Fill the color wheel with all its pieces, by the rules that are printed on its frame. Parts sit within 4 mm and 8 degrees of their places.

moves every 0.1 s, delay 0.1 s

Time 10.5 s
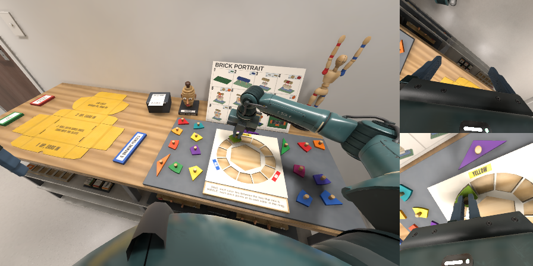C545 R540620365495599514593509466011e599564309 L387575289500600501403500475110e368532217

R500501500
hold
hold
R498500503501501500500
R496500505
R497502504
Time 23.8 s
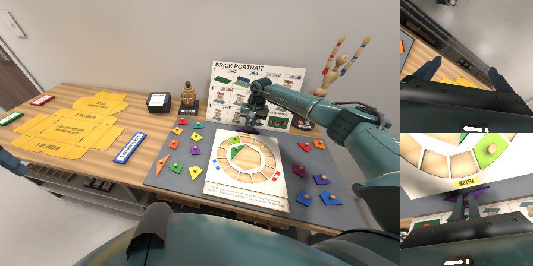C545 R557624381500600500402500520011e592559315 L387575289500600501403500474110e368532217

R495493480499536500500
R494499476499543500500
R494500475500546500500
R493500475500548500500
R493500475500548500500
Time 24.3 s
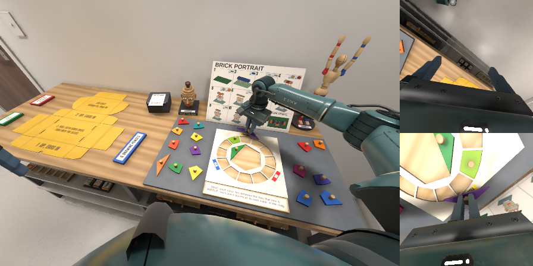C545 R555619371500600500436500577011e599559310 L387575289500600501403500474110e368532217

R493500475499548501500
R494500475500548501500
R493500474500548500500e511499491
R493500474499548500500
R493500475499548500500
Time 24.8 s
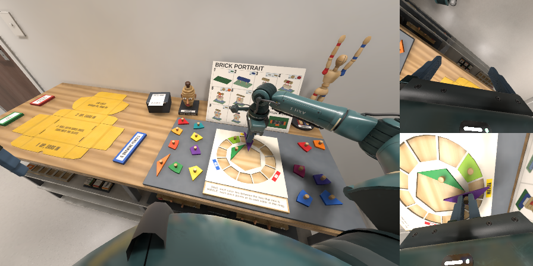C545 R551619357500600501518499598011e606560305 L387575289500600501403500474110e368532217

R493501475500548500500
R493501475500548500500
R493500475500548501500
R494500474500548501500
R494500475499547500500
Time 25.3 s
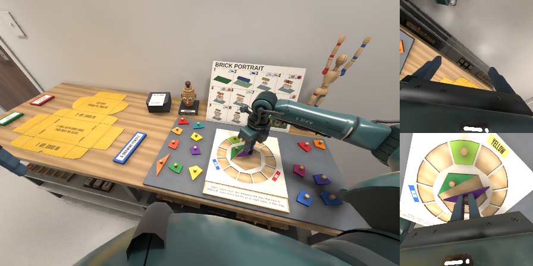C545 R548619344500600500587500550011e610561301 L387575289500600501403500474110e368532217

R494500477499544500500
R494500480500539500500
R496501485500529500500
R497503490499518500500
R499505495499509500500
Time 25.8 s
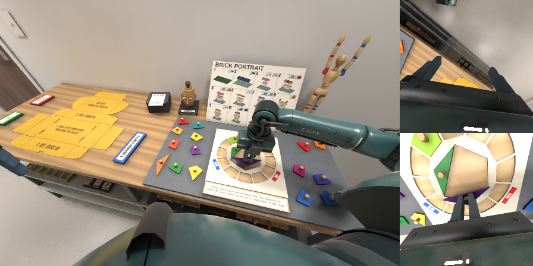C545 R545619332500600501598500479011e612562298 L387575289500600501403500475110e368532217

R500505498
R500503500
R500502501
hold
hold
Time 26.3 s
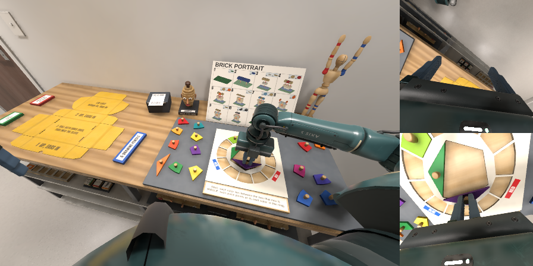C545 R545620331500600500596500472011e612563297 L387575289500600501403500475110e368532217

hold
R499501501
R499502503501500501500
R499504503
R500505501
R500506499
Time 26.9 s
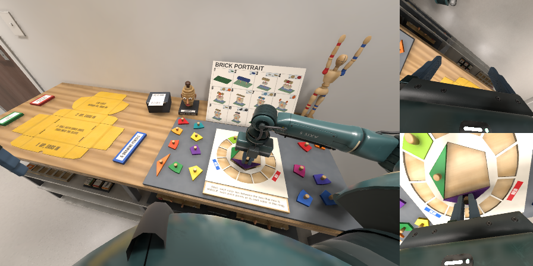C545 R545621332499600501596501472011e612564297 L387575289500600501403500474110e368532217

R500506499
R499504498
R499502497
R499501497
hold
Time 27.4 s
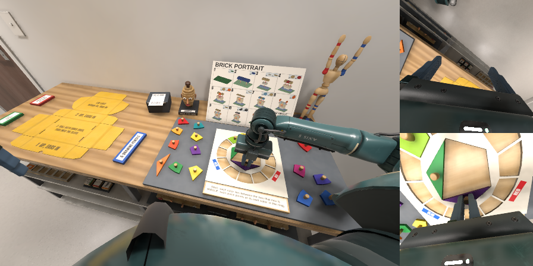C545 R544624331499600501596501472011e612564297 L387575289500600501403500474110e368532217

hold
hold
R500501499499500500510
R500501499499500500507
R500500500500500500500
hold
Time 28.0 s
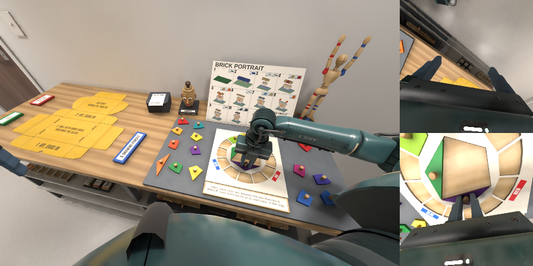C545 R544624331499600500596501472018e612564297 L387575289500600501403500474110e368532217

R500496500500500500510
R500491500
R502484501500499500500
R505480502500498500500
R515482506500493500500
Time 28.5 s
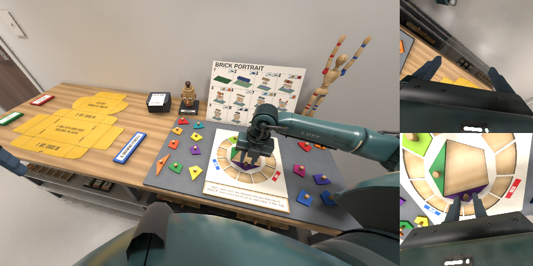C545 R545619331499600500596501473028e612563297 L387575289500600501403500474110e368532217

R529489510500486500500
R545496515500478500500
R557499519500473500500
R563499522501469500500
R566500523501468500500
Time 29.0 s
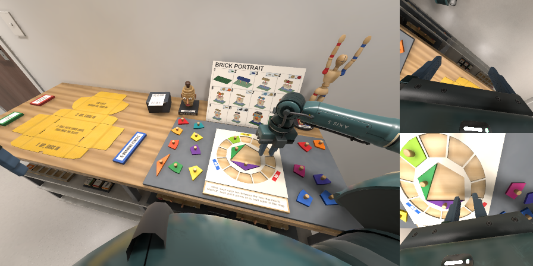C545 R562615337499600500600501502028e620554290 L387575289500600501403500475110e368532217

R567500523500467499500
R566500523500467499500
R565500523501467499500
R566500522501467499500
R566501522500467499500
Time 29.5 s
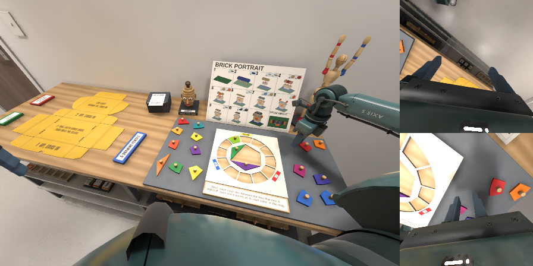C545 R600615351499600500579500561028e626547282 L387575289500600501403500474110e368532217

R565501522500467500500e494504512
R559504520500470500500e491506516
R550507518501474499500
R535510513501481499500
R520510508500488499500
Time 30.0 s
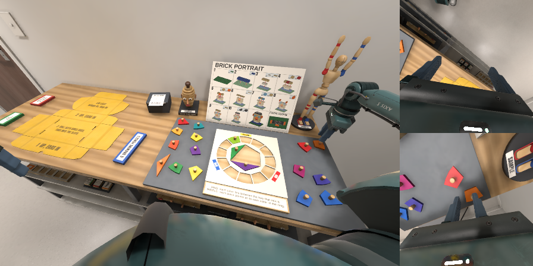C545 R631618362499600500538500592028e622551288 L387576289500600501403500474110e368532217

R509508504500494499500
R502505502
R500503501
hold
hold
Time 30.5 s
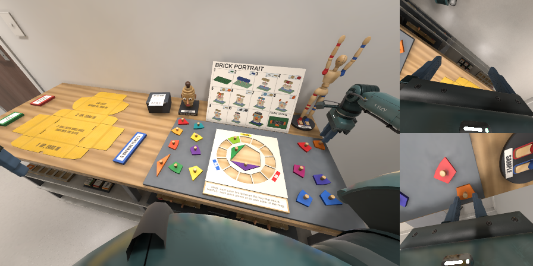C545 R635621364500600500531500595028e620553292 L387576289500600501403500474110e368532217

hold
hold
R499505498
R499511497
R499514498
R499514499500500500489
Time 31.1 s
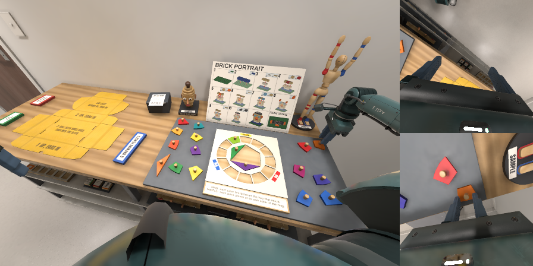C545 R634623363500600500531500595028e620554291 L387576289500600501403500474110e368532217

R499511499
R500507500
hold
R500501500
hold
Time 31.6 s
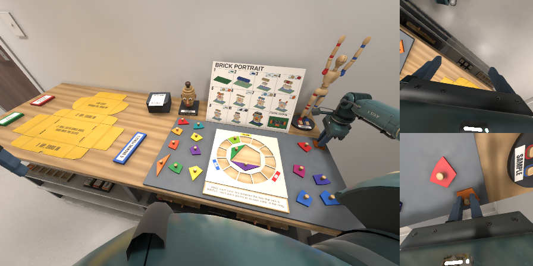C545 R634628363500600500531500595017e619555292 L387576289500600501403500475110e368532217

R500500500500500500483
hold
hold
hold
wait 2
R499493500
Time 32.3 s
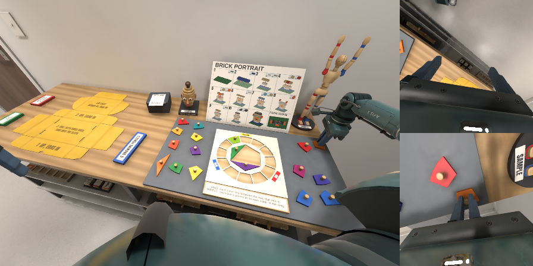C545 R634628363500600500531500595011e619555292 L387576289500600501403500474110e368532217

R497486500
R489478498500497500500
R478475496500494500500
R461478493500491500500
R446484491500487499500
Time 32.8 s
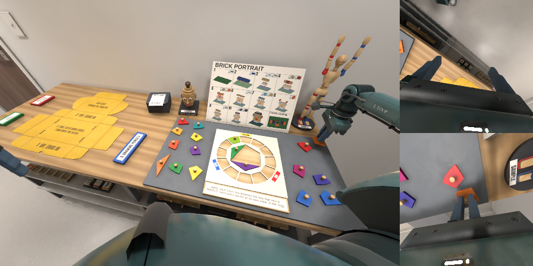C545 R627618362500600500526500597011e622552289 L387576289500600501403500474110e368532217

R436493488500484498500
R432498488500483497500
R431500488500483497500
R432500488500483496500
R436501489500484496500
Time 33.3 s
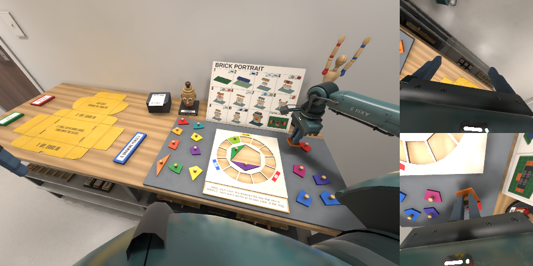C545 R593615355505600502496498600011e623550286 L387576289500600501403500474110e368532217

R444502490500486495500
R459505493500490495500
R475508496500494496500
R488510498500497497500
R496510499
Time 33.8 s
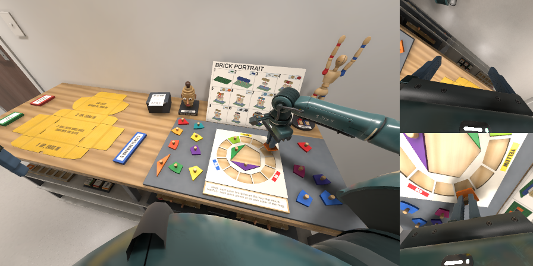C545 R571618351513599504477499597011e616557295 L387576289500600501403500475110e368532217

R500507500
R501504500
hold
hold
R500500500
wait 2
R499501498
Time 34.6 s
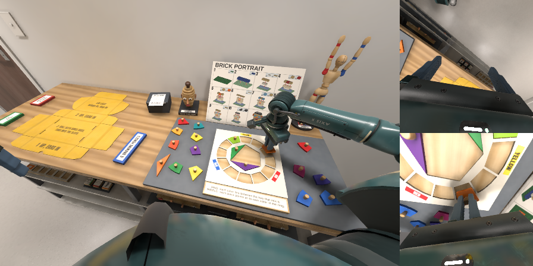C545 R571620351514599504477499597011e615558295 L387576289500600501403500474110e368532217

R499503496
R500504497
R500505499
R499505500
R498504500
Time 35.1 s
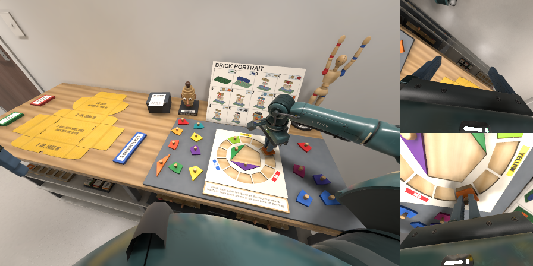C545 R571622349514599504477499597011e616558295 L387576289500600501403500474110e368532217

R496503499
R494502498500500501500
R496501499499500505500
R499501500497500508500
R500503500496500510500
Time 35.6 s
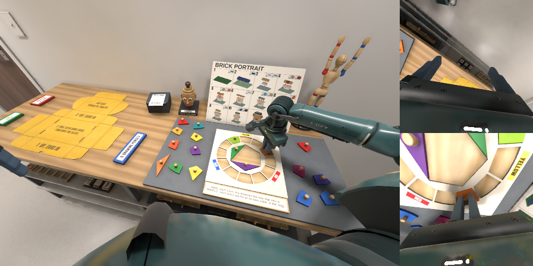C545 R569624349510599503477499597011e615559295 L387576289500600501403500474110e368532217

R501503500497500509500
R501502500
R501501500500500502500
hold
R500501500
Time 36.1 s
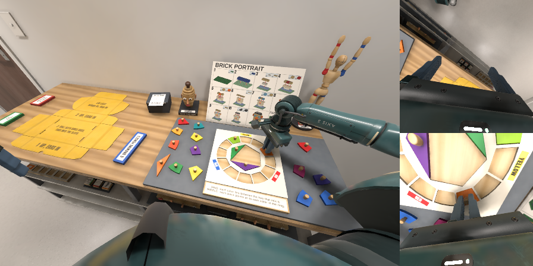C545 R569624349499600500477500597011e617558293 L387576289500600501403500474110e368532217

R500501500500500499510
R500501500500500499507
hold
hold
R500499500500500500510
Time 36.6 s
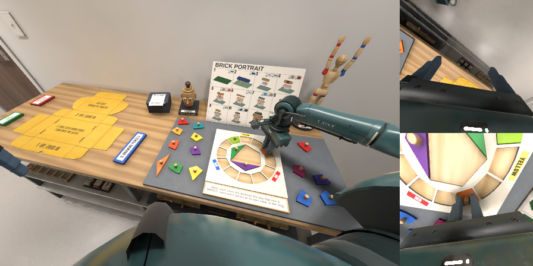C545 R569624349500600500477500597018e617558293 L387576289500600501403500474110e368532217

R500494500
R501489500
R503486498
R507486495500499500500
R517491487500498500500
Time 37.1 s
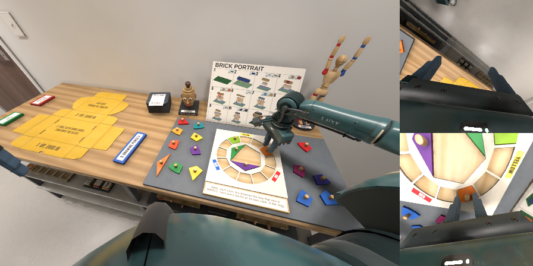C545 R570620348500600500477500597028e618557292 L387576289500600501403500474110e368532217

R529497479500496500500
R540500471500495500500
R545501467500494500500
R542501468500494500500
R535502474500495500500
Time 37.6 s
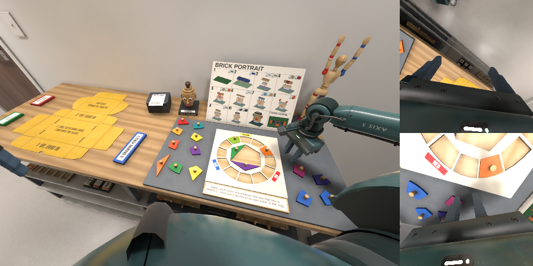C545 R586619337500600500470500595028e628545278 L387576289500600501403500475110e368532217

R523504483500497500500
R512505491
R504504497
hold
R500501500
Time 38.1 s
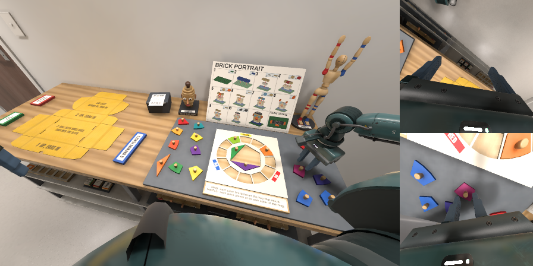C545 R597620329500600500465500594028e631535269 L387576289500600501403500474110e368532217

hold
hold
R499506499
R499511498
R500515498
R500514499500500500489
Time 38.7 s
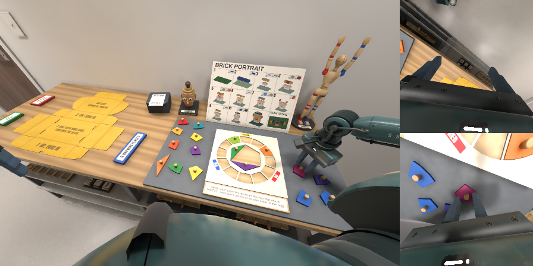C545 R597624329500600500465500594028e631536270 L387576289500600501403500474110e368532217

R500511500
R499507500
hold
R500501500
hold
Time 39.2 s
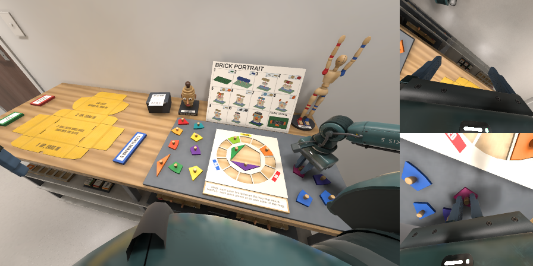C545 R597628329500600500465500594017e630538271 L387576289500600501403500474110e368532217

R500500500500500500483
hold
hold
hold
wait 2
R497494499500501500500
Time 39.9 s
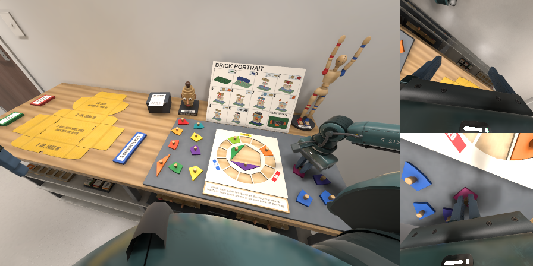C545 R597628329500600500465500594011e630538271 L387576289500600501403500474110e368532217

R491487498500505500500
R476481495500513500500
R460479492500520500500
R444485489499528499500
R436493485497533499500
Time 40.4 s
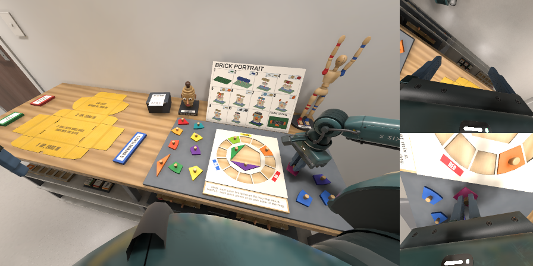C545 R587621326500600500482500598011e630538272 L387576289500600501403500474110e368532217

R436498485495534498500e483536536
R443499487495531497500e478535538
R458501490495523497500e479528531
R473503492494515497500e484521521
R488504495495507498500e489510513
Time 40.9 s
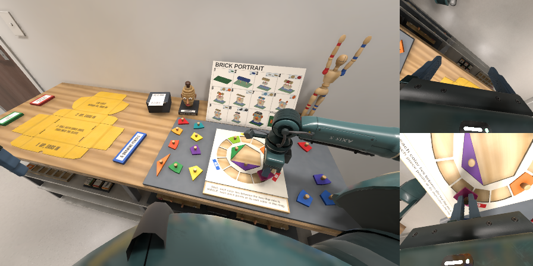C545 R558618319503600492534506594011e622554288 L387575289500600501403500474110e368532217

R496504498496503499500e494506506
R500504499e497503502
R500503500499500500500
R500501500
hold
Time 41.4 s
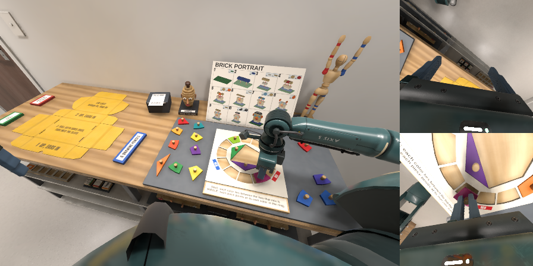C545 R554620318505599486541511591011e618558291 L387575289500600501403500475110e368532217

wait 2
R500503500
R499505500
R498506501
R498504502
R498503504
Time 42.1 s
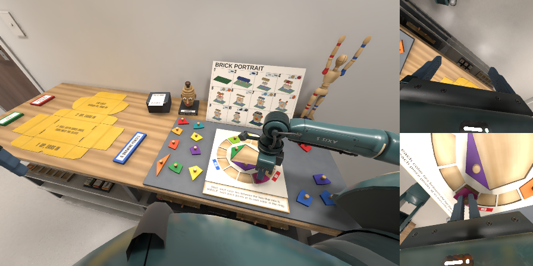C545 R554622318505599486541511591011e618559292 L387575289500600501403500474110e368532217

R498502505501500501500
R499501504505500502500
R500502501509500503500
R500502501510500503500
R500503500509500503500
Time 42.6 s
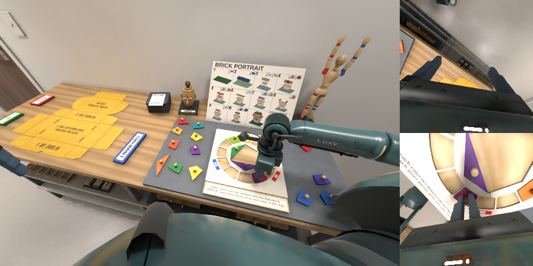C545 R553623319502600492541506591011e619558291 L387575289500600501403500474110e368532217

R500502500506500502500
hold
hold
R500500501500500500510
R500500501500500500507
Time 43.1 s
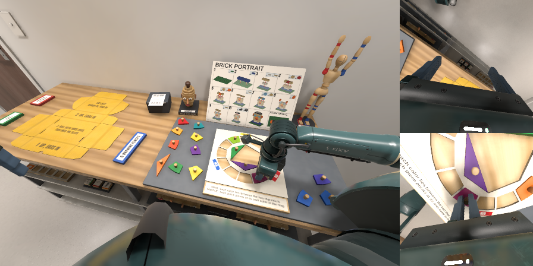C545 R554624319500600500541500591011e621557288 L387575289500600501403500474110e368532217

hold
hold
R500499499500500500510
R501494499
R503488499
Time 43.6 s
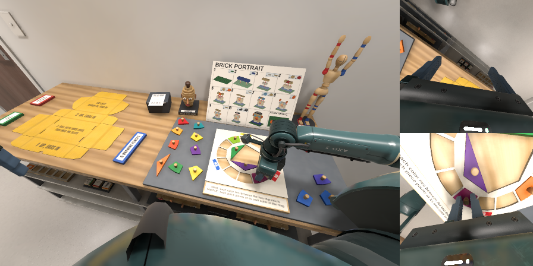C545 R553624319500600500541500591023e621557288 L387575289500600501403500474110e368532217

R510484497
R521483493500499500500
R538489488
R552495484500498500500
R561499481
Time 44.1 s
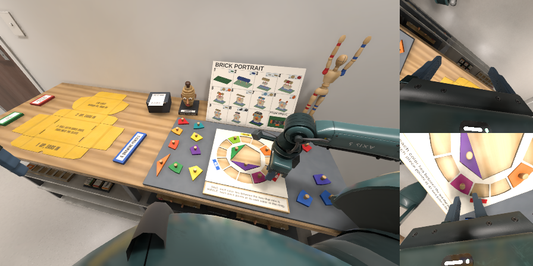C545 R563617316500600501540500592028e627547280 L387575289500600501403500475110e368532217

R565500480500498500500
R566500479500498499500e502450451
R565500480500498499500
R557502482
R546505486499498500500
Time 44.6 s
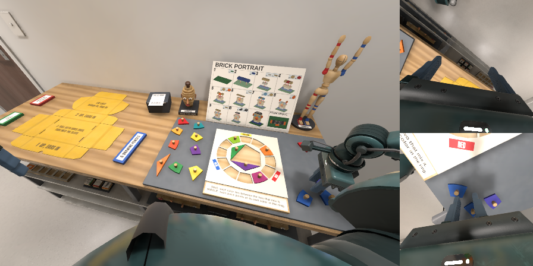C545 R596617306500600501537499593028e631520254 L387575289500600501403500474110e368532217

R529507491
R515507495
R506505498500500499500
R501503500
R500502500
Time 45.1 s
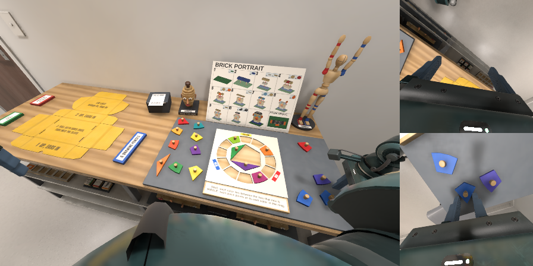C545 R610620302500600500535500594028e630515249 L387575289500600501403500474110e368532217

R500501500
hold
hold
R498505500
R497511499
R498515499
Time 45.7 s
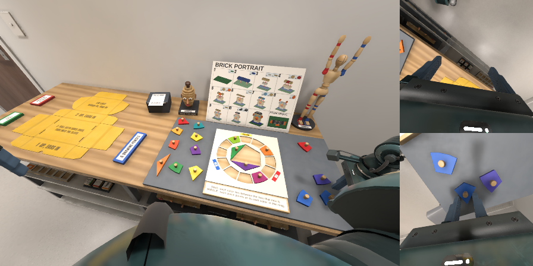C545 R610621302500600500535500594028e630515250 L387575289500600501403500474110e368532217

R499515499500500500489
R500511499
R499507500
hold
R500501500
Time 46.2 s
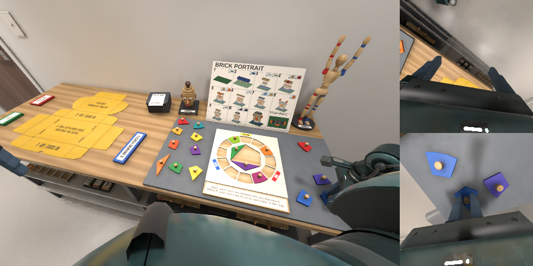C545 R609627302500600500535500594017e631519254 L387575289500600501403500475110e368532217

hold
R501500500500500500483
hold
R500500500
hold
hold
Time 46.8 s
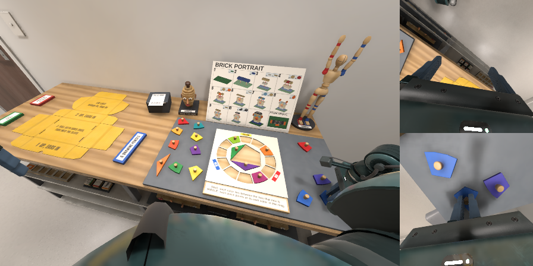C545 R609627302500600500535500594012e631519254 L387575289500600501403500474110e368532217

hold
R497493501500502500500
R493486504500506500500
R484478509500516500500
R474474515500526500500
R463475521500536501500
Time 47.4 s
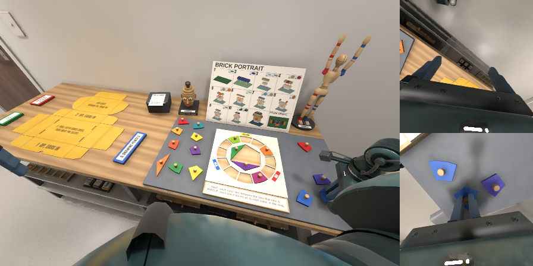C545 R606622303500600500545500589011e631518253 L387575289500600501403500474110e368532217

R456481525500543501500
R453489526500546500500
R452496527500547500500
R452500527500548500500
R453501527500548500500
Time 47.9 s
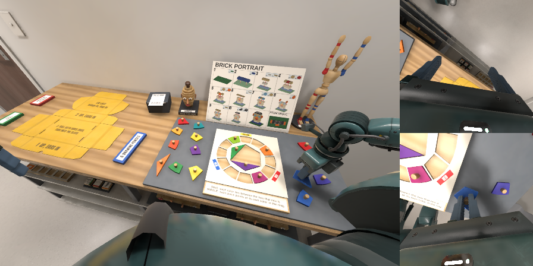C545 R586614314500600500591500542011e632531265 L387575289500600501403500474110e368532217

R453500526500548500500
R453500526500548500500e477539545
R452500527501547500500
R453501526501546500500
R456503524500544500500
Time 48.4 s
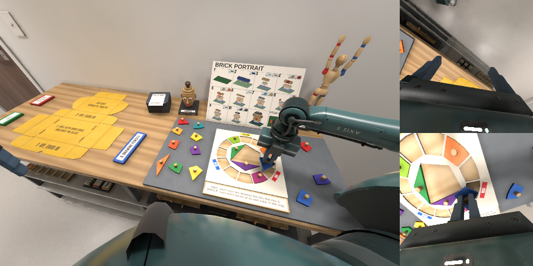C545 R558614329500600500587500451011e621553289 L387575289500600501403500474110e368532217

R461504521500539500500
R471507515500529500500
R483511510500518500500
R492513505500509500500
R498512501
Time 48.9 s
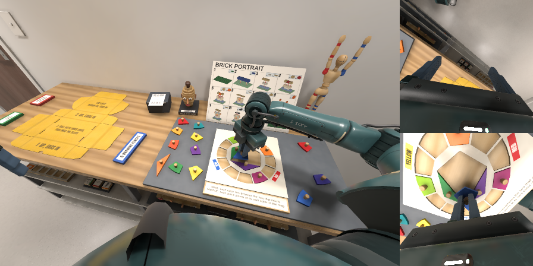C545 R541616338500600499545499411011e606565303 L387575289500600501403500475110e368532217

R500508499
R501504500500500500500
R500502500
hold
R500500500
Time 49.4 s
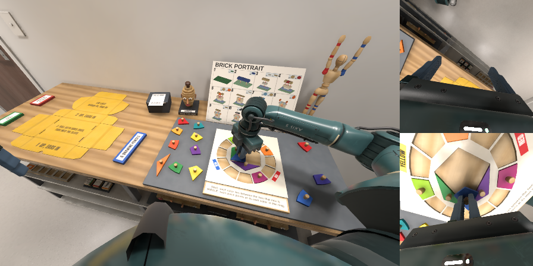C545 R540621339500600499541499409011e605567303 L387575289500600501403500475110e368532217

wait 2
R502501502
R503502503
R503504502
R501506501
R500507500
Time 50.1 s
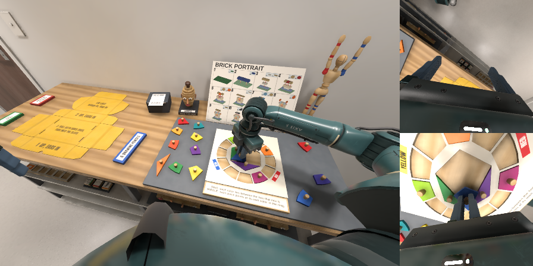C545 R541621340500600499541499409011e605567302 L387575289500600501403500474110e368532217

R499506499
R498504499
R498502499
R498501500
hold
